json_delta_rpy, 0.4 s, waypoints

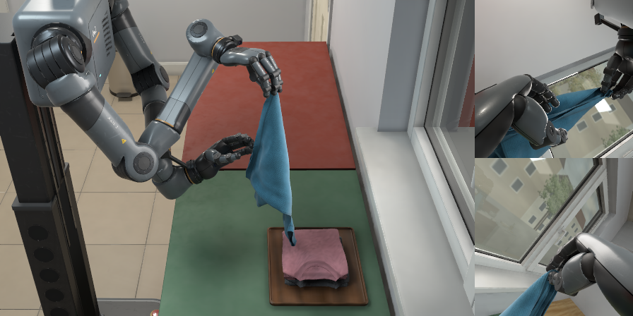R 550 -154 509, 50 -44 -75, 56 -49 66, 0, tips 16 46 120, 24 58 125, 6 59 124, -13 54 121. L 478 -154 339, 73 -52 44, -52 -84 -13, 41, tips 17 -18 124, 26 -75 125, 6 -76 125, -15 -76 121. Base. Camera 507 -1435 1224, -3 81 -58, 100 2 -1

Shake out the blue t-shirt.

{"right": {"position": {"x": 0.2, "y": 0.2, "z": 0.1}, "thumb": {"thumb_x": 4.1, "thumb_y": 17.5, "thumb_z": -8.3}, "index": {"index_x": -1.0, "index_y": -14.8, "index_z": -5.9}, "middle": {"middle_x": 0.0, "middle_y": -6.1, "middle_z": -2.7}, "ring": {"ring_x": -0.1, "ring_y": -0.1, "ring_z": 0.0}}, "left": {"position": {"x": 18.4, "y": -5.1, "z": 3.7}, "rotation": {"roll": 0.0, "pitch": 0.2, "yaw": 0.0}, "grip": 0.42, "thumb": {"thumb_x": 0.0, "thumb_y": 0.4, "thumb_z": 0.0}, "index": {"index_x": 0.1, "index_y": 0.6, "index_z": 0.0}, "middle": {"middle_x": 0.0, "middle_y": 0.9, "middle_z": 0.0}, "ring": {"ring_x": 0.0, "ring_y": 0.9, "ring_z": 0.0}}}
